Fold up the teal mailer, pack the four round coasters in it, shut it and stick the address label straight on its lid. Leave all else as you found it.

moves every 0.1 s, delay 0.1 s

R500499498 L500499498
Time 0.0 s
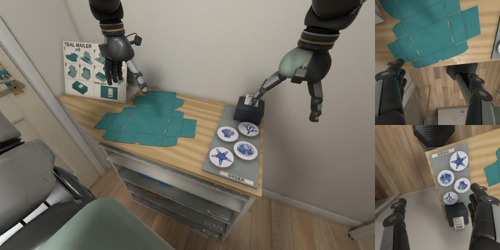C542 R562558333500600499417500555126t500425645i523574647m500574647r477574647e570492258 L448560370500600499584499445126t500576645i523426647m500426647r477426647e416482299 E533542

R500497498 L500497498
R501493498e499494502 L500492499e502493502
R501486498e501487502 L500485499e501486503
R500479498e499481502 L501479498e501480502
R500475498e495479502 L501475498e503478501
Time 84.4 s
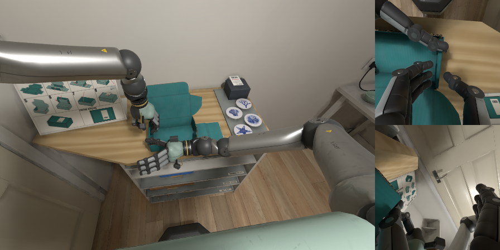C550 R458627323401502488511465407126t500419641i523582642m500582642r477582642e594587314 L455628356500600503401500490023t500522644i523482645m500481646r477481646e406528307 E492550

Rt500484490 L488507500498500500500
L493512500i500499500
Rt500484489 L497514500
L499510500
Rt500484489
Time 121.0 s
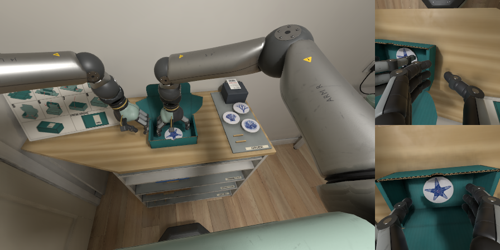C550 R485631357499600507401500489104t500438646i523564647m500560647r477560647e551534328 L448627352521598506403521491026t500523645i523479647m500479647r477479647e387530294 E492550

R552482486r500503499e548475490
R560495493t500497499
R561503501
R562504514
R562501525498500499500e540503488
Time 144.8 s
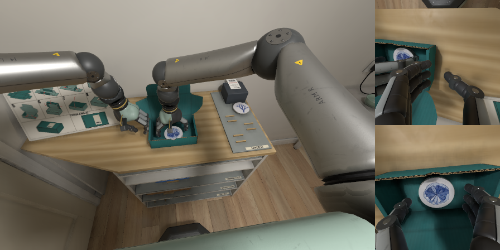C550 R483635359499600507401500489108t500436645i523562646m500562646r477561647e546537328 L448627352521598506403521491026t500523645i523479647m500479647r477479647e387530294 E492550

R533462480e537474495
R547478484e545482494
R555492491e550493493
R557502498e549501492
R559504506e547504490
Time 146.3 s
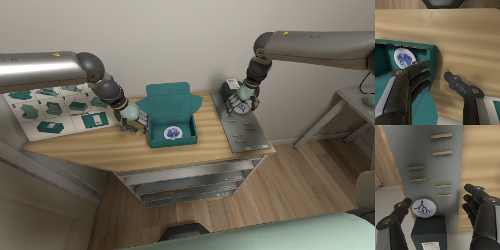C550 R567627383499600503401499490108t500436645i523562646m500562646r477561647e599531316 L448627352520598506403521491026t500523645i523479647m500479647r477479647e386530294 E492550

R522513541e459516522
R513511534
R509508529501500498500
R505505517
hold
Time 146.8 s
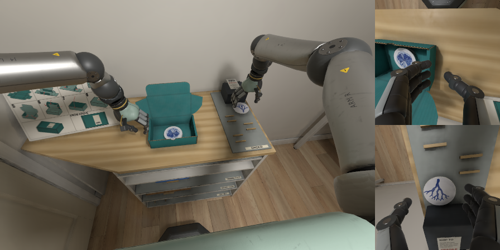C550 R577633404500600503401500490108t500436645i523562646m500562646r477561647e579541326 L448627352521598506403521491026t500523645i523479647m500479647r477479647e386530294 E492550

R500499498501500500500
hold
R500500498
R497507498
R495514498e490519503
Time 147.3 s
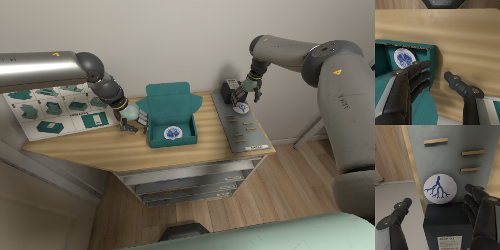C550 R577634405499600504401500490108t500436645i523562646m500562646r477561647e577542327 L448627352521598506403521491026t500523645i523479647m500479647r477479647e386530294 E492550

R496516498e489524504
R497517497
R498517497
R499515497
R499508497
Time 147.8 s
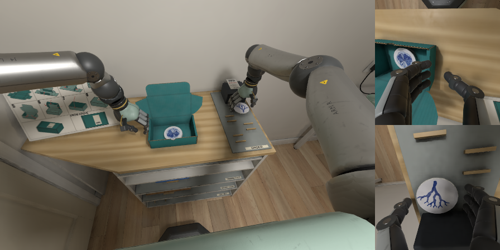C550 R575644404499600503401500490108t500436645i523562646m500562646r477561647e575550328 L448627352521598506403521491026t500523645i523479647m500479647r477479647e386530294 E492550

hold
hold
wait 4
R499499496
Ri500501501
hold
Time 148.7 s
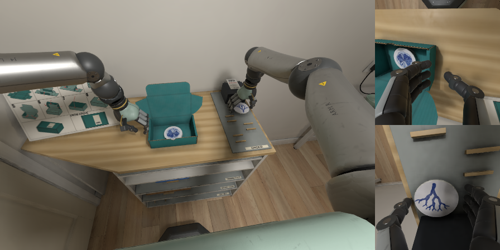C550 R575645404499600504401500489108t500436645i523561646m500562646r477561647e575552328 L448627352521598506403521491026t500523645i523479647m500479647r477479647e386530294 E492550

hold
R500499498i500501500m500498501
Rt500504500i500498500m500495501r500497500
Rt500507500i500494500m500491501r500494500
Rt500511500i500490500m500489500r500491500
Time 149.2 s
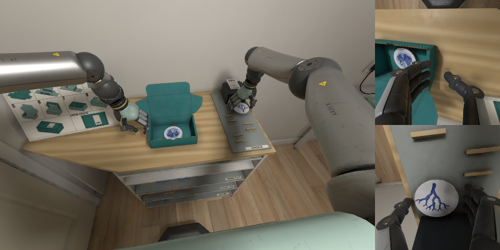C550 R575645404499600503401500490104t500438645i523562647m500559647r477560647e575552328 L448627352521598506403521491026t500523645i523479647m500479647r477479647e386530294 E492550

Rt500510500i500489500m500489500r500489500
Rt500508500i500489500m500489500r500489500
Rt500494500i500489500m500501500r500490500
Ri500490500m500501500r500496500
Ri500495500r500496500
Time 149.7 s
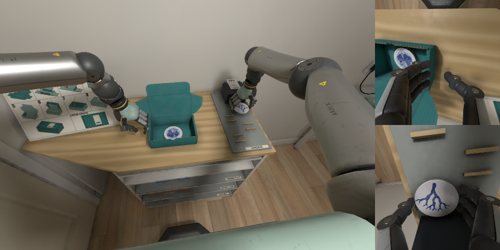C550 R575645404499600503401500490089t500443645i523549647m500550647r477545647e575552328 L448627352521598506403521491026t500523645i523479647m500479647r477479647e387530294 E492550

Ri500495500
Rt500508500i500498500m500498500r500498500
Rt500515500i500495500m500495500r500496499
Rt500519500i500493500m500492500r500493499
Rt500516500i500492500
Rt500515500i500491500m500490500r500490500
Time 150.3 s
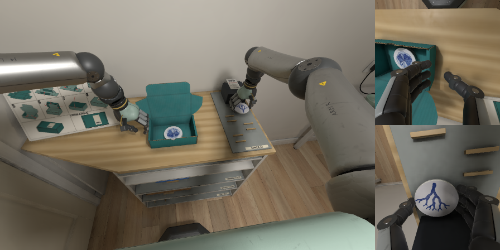C550 R575645404499600503401500490086t500447645i523546647m500550647r477544646e575552328 L448627352521598506403521491026t500523645i523479647m500479647r477479647e387530294 E492550

Rm500489500r500489500
hold
Rr500490499
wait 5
R500495497
R500488497
R500482498
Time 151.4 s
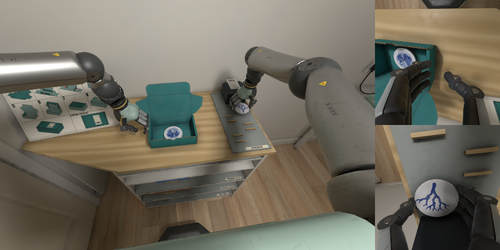C550 R575644404499600503401500490085t500447645i523543647m500549647r477543647e575551328 L448627352521598506403521491026t500523645i523479647m500479647r477479647e387530294 E492550

R499481498
R499485498
R499493497
hold
hold
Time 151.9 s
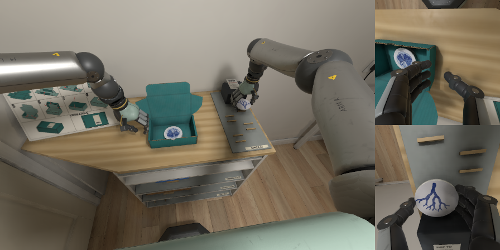C550 R575637404499600504401500490085t500447645i523543647m500549647r477543647e576547328 L448627352521598506403521491026t500523645i523479647m500479647r477479647e386530294 E492550

R498497495
R486485485
R474473473501500500500
R466472464
R463479460501500501500
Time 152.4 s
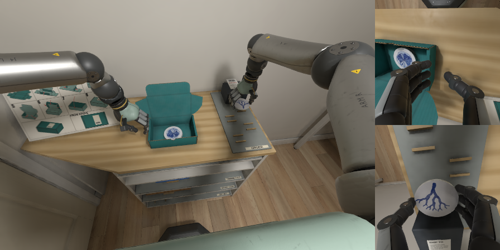C550 R569632398500600504401500489085t500447645i523543647m500549647r477543647e585541324 L448627352521598505403521491026t500523645i523479647m500479647r477479647e386530294 E492550

R462486460501500501500
R461489459501500501500e511490493
R461492460e501485496
R460493460500500501500e497487498
R459493460e494493501
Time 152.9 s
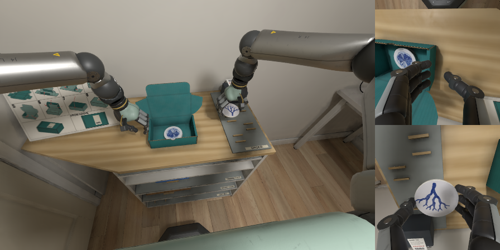C550 R549625378500600507401501490085t500447645i523543647m500549647r477543647e595533318 L448627352521598506403521491026t500523645i523479647m500479647r477479647e386530294 E492550

R458494460500500501500e491494503
R457495462501500501500e482488505
R456497465e475487507
R454498470e469493510
R451499475e464499512
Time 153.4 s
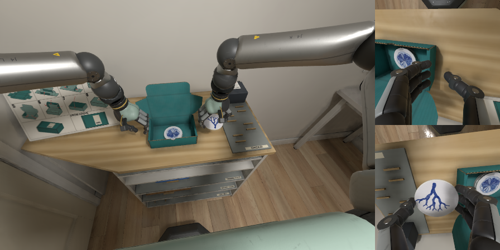C550 R525622358499600509401500490085t500447645i523543647m500549647r477543647e588526320 L448627352521598506403521491026t500523645i523479647m500479647r477479647e386530294 E492550

R450500484e457502513
R449500493e454501511
R449501501
R451502507
R456504517
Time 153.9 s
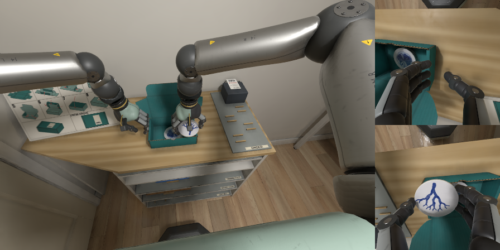C550 R498623352500600508401501490085t500447645i523543647m500549647r477543647e565526326 L448627352521598506403521491026t500523645i523479647m500479647r477479647e387530294 E492550

R463507524
R479517517
R494526506499500500500
R502530501498500500500
R503529500498500501500e493516502
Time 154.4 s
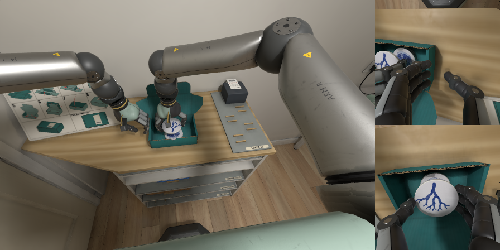C550 R482631360500600507401501490085t500447645i523543647m500549647r477543647e546534328 L448627352521598506403521491026t500523645i523479647m500479647r477479647e387530294 E492550

R502524499e496515502
R501517499e497514502
R501509499e498508501
Re498503500
hold
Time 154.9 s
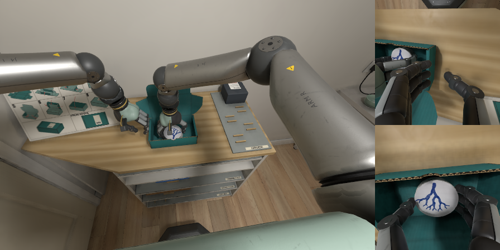C550 R482643360499600505401500490085t500447645i523543647m500549647r477543647e545541329 L448627352521598506403521491026t500523645i523479647m500479647r477479647e387530294 E492550

hold
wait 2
R502499500
R502499501
hold
hold
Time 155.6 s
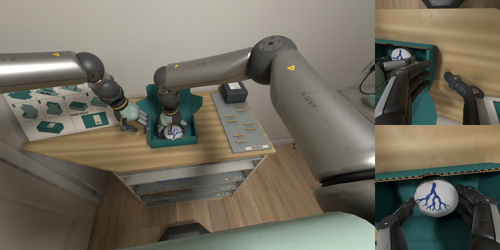C550 R482643361499600505401500490085t500447645i523543647m500549647r477543647e545541329 L448627352521598506403521491026t500523645i523479647m500479647r477479647e387530294 E492550

hold
Rt500508500i500497500m500495500r500495500
Rt500501500i500500501m500500501r500500501
Rt500499500i500501500m500501500r500501500
Ri500501500m500501500
Rt500499500r500501499
Rt500499500i500501500m500501500r500501500
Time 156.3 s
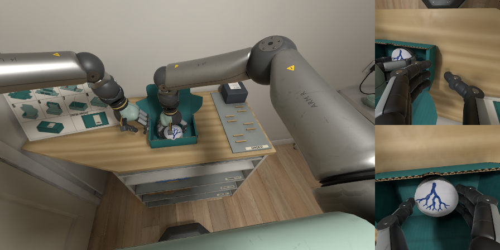C550 R482643361499600505401500490088t500445645i523545647m500551647r477545647e545541329 L448627352521598506403521491026t500523645i523479647m500479647r477479647e387530294 E492550

Rt500495500i500505500m500505500r500505500
Rt500493500i500511500m500508500r500512500
Rt500492500i500514500m500511500r500514500
Rt500496500m500507500
Rt500499500
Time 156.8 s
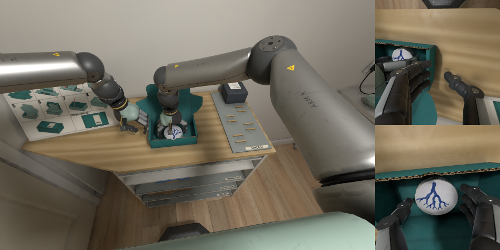C550 R482643361499600505401500490104t500438645i523556647m500560647r477557647e545541329 L448627352521598506403521491026t500523645i523479647m500479647r477479647e387530294 E492550

Rm500499500
hold
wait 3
R502487496501500500500
R504464492502500500500
R511452487502500500500
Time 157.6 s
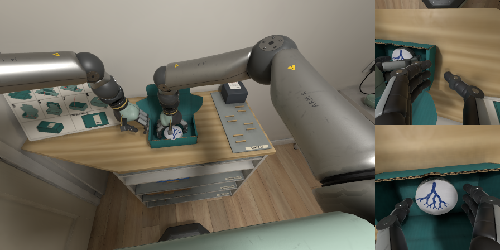C550 R482641360499600506401500490104t500438645i523560647m500560647r477560647e546539329 L448627352521598506403521491026t500523645i523479647m500479647r477479647e387530294 E492550

R521455480502500500500e528470495
R534468480e538477495
R546482486500500500500e546488495
R552494492e549496494
R556502498e550500492
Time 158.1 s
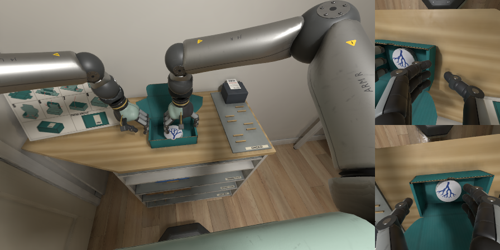C550 R496621352499600509401500489104t500438645i523560647m500560647r477560647e564526326 L448627352521598506403521491026t500523645i523479647m500479647r477479647e387530295 E492550

R543504500
R521502500
R504500499
hold
hold
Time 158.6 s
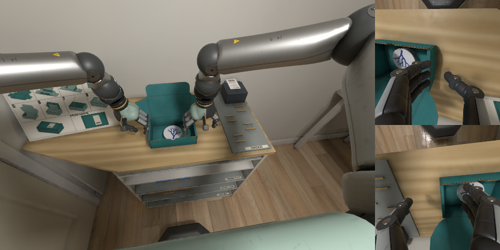C550 R513622352499600509401500489104t500438645i523560647m500560647r477560647e579526323 L448627352521598506403521491026t500523645i523479647m500479647r477479647e386530294 E492550

hold
R498490499505489502500t500502500r500499500
R495482499510478503500t500506500i500496500m500496500r500495500
R494478499511474503500t500509500i500493500m500493500r500492500
R493478499511474504500t500511500i500490500m500490500r500489500
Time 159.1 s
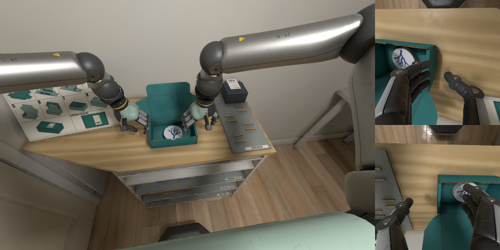C550 R512619352495599515404499473102t500440645i523559647m500559647r477559647e583524321 L448627352521598506403521491026t500523645i523479647m500479647r477479647e387530294 E492550

R492478500511474504500i500490500m500490500r500489500e518491489
R493478501511474503500t500506500i500490500m500490500r500488500 L501500500500500501500
R492477502511474503500t500505500i500489500m500489500r500488500 L506500502500500503500
R492476503511475504500t500506500i500489500m500489500r500488500 L512501505499499506500
R492475505511475504500t500507500i500489500m500489500r500488500 L515503506499499507500
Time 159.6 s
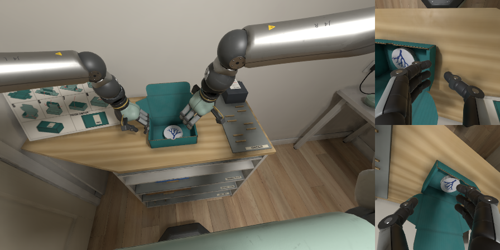C550 R507607353478593528429504430077t500450645i523545647m500545647r477542647e593520315 L449627353519598506402519491026t500523645i523479647m500479647r477479647e389530296 E492550

R491475507511474504500t500508500i500489500m500489500r500488500 L515504506499500507500
R488474509511474504500t500509500i500488500m500488500r500488500e514499492 L511507505500500505500e524499514
R486473511511474503500t500509500i500488500m500488500r500495500 L507510503500500504500
R484471514511474503500t500510500i500494500m500494500r500495500 L504512500
R482470518511475504500t500511500i500495500m500495500r500497500 L502514500500500501500
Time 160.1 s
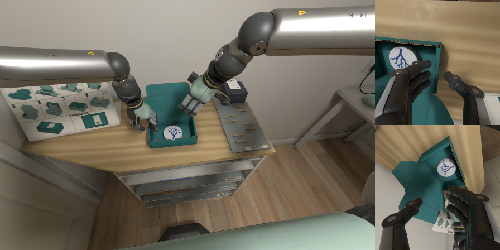C550 R500593358457585530470518406050t500461645i523528647m500528647r477526647e600519310 L454631356508600504401508490026t500523645i523479647m500479647r477479647e401529303 E492550

R479470525510477504500t500512500 L500514500
R476474531509479503500t500506499i500495499m500494499r500496499 L500513499
R477487537507485502500t500501500i500499500m500499500r500499500e472498515 L499509499
R480500538504491501500t500502500 L499502499
R489503524t500505499i500499499m500499499r500499500
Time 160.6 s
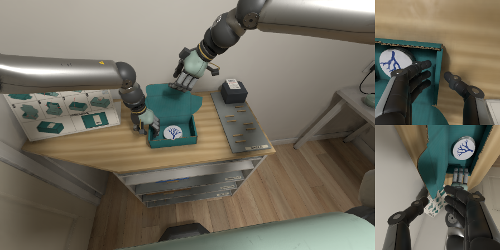C550 R489580373441578522507532406032t500472645i523522647m500522647r477522646e594518314 L455638356507600504401507490026t500523645i523479647m500479647r477479647e403534305 E492550

R497501506t500513496i500494498m500494498r500494498
Rt500502500i500501500m500501500r500501500
hold
R500499499501500500500t500496502
hold
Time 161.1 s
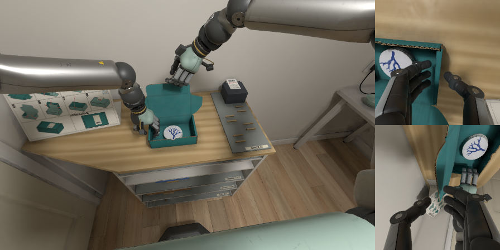C550 R486581380440577521510534406026t500477644i523521646m500521646r477521646e590519316 L455638356507600504401507490026t500523645i523479647m500479647r477479647e402534305 E492550

hold
L499500499
hold
hold
hold
R499512498 Lt500498500i500502500m500502500r500502500
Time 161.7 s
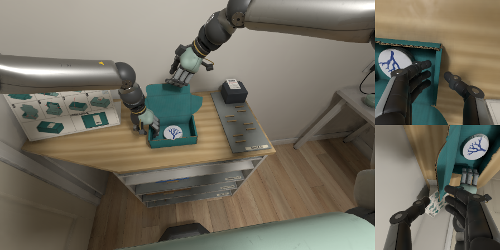C550 R486581380440577522510534407030t500475645i523523647m500523647r477523647e590519316 L455638356507600504401507490026t500523645i523479647m500479647r477479647e402534305 E492550

R497526497 Lt500495500i500505500m500505500r500505500
R498531498 Lr500505500
R498528498 Lt500495500i500505500m500505500r500505500
R499516498 Lt500495500i500505500m500505500r500505500
R500505498 Lt500495500i500505500m500505500r500505500
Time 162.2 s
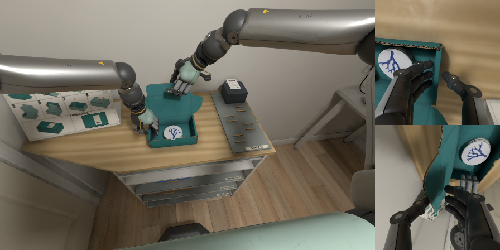C550 R485593380440577522510534407030t500475645i523523647m500523647r477523647e589525319 L455638356507600504401507490017t500518645i523484647m500483647r477484647e403534305 E492550

Lt500495500i500505500m500505500r500505500
Lt500495500i500505500m500505500r500506500
Lt500495500i500501500m500505500r500500499
Lt500496499i500503499m500503499r500503499
Lt500486493i500508496m500507496r500508496
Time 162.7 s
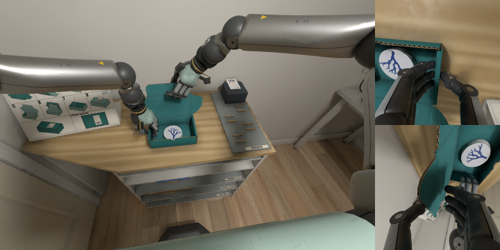C550 R485595379440577522510534407030t500475645i523523647m500523647r477523647e590526319 L455638356507600504401507490007t500513645i523488647m500489647r477488647e402534305 E492550

R498499498 Lt500478488i500513494m500512494r500514494
Lt500476486i500514494m500514494r500515494
Li500514494m500514494r500515494
R500499499
hold
Rt500504500i500496500m500496500r500497500
Rt500505500i500495500m500495500r500495500
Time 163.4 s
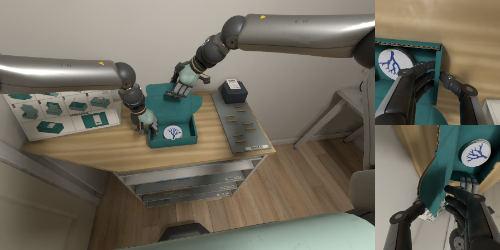C550 R485595379440577522510534407030t500475645i523523647m500523647r477523647e589526319 L455638356507600504401507490004t500511644i523489646m500489646r477490647e402534305 E492550

Rt500506500i500495500m500495500
Rt500506500i500494500m500494500r500495500
Rt500505500i500495500m500495500r500495500
Rt500506500i500494500m500494500r500495500
Rt500506500i500494500m500494500r500495500
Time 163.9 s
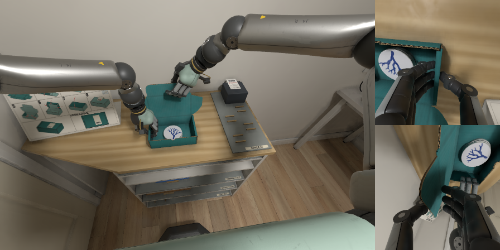C550 R485595379440577522510534407017t500482645i523516647m500516647r477517647e589526319 L455638356507600504401507490004t500511644i523489646m500489646r477490647e402534305 E492550

Rt500506500i500494500m500494500r500495500
Rt500506500i500494500m500494500r500495500
Rt500500499i500499500m500494500r500495500
Rm500495500r500495500
Rr500495500
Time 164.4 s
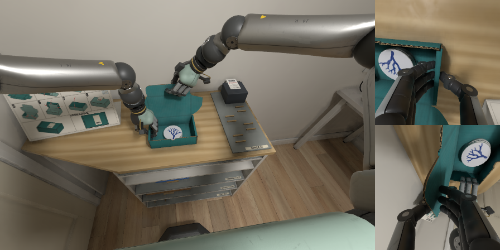C550 R485595379440577522510534407003t500487646i523511648m500508647r477510647e589526319 L455638356507600504401507490004t500511644i523489646m500489646r477490647e402534305 E492550

Rt500507498i500495498m500498499r500498499
Rt500517493i500490496m500494496r500495497
Rt500526487i500486494m500489494r500491494
Rt500526486i500484493m500486493r500490495
Rt500523487m500485493r500493496
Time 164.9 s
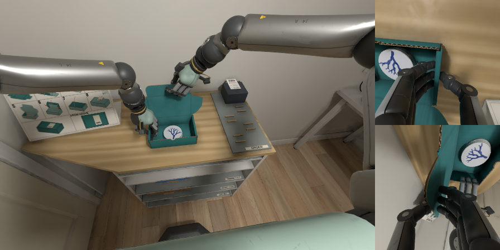C550 R485595379440577522510534407000t500490644i523510647m500506647r477503644e589526319 L455638356507600504401507490004t500511644i523489646m500489646r477490647e402534305 E492550

Ri500484493r500493497
hold
hold
L499500499
L499501498
L499502498500499500500
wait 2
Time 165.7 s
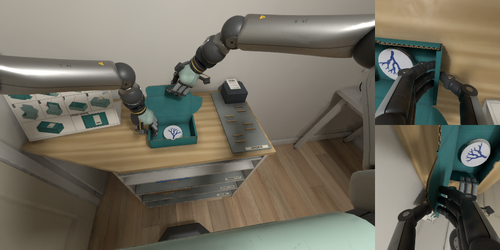C550 R485595379440577521510534406000t500490644i523510647m500506646r477503644e589526319 L455638356507600504401507489004t500511644i523490646m500489646r477489647e402534305 E492550

hold
R500499498506500501500
R501501495515500502500
R502502493521500503500e518505493
R502503493522500503500
R501504495523500503500
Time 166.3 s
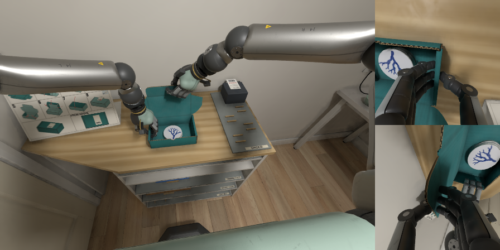C550 R485595378438570535509551414000t500490644i523510647m500506646r477502644e594527317 L455638357507600504401508489004t500511644i523489646m500489646r477489647e402534305 E492550

R501506497523500503500
R502508498524500503500
R502510499523501503500
R502512500523501502500e506530502
R502514501523501502500e503534503
